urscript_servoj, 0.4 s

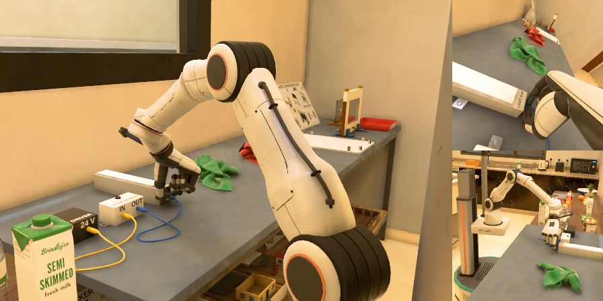R joints 32 36 82 -60 59 86, 612 -477 17, 17 -4 -99, -27 -96 0, 0, tips 22 54 154, 26 78 156, 9 64 89, -14 61 80, -31 59 72. Torso joints 371. Base. Camera -11 569 456, 38 -90 -23, -92 -40 2
servoj([0.5615, 0.6238, 1.4260, -1.0435, 1.0362, 1.4972])
rq_move(255)
set_thumb([0.022, 0.054, 0.154])
set_index([0.026, 0.078, 0.156])
set_middle([0.009, 0.064, 0.089])
set_ring([-0.014, 0.061, 0.080])
set_little([-0.031, 0.059, 0.072])
set_torso([0.371])
set_base([0.000, 0.000, 0.0000])

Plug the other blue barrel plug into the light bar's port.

servoj([0.5720, 0.6019, 1.4596, -1.0303, 0.9861, 1.4773])
rq_move(254)
set_thumb([0.028, 0.064, 0.149])
set_index([0.029, 0.066, 0.150])
set_middle([0.009, 0.063, 0.089])
set_ring([-0.014, 0.062, 0.079])
set_little([-0.030, 0.059, 0.072])
set_base([0.000, 0.000, 0.0013])
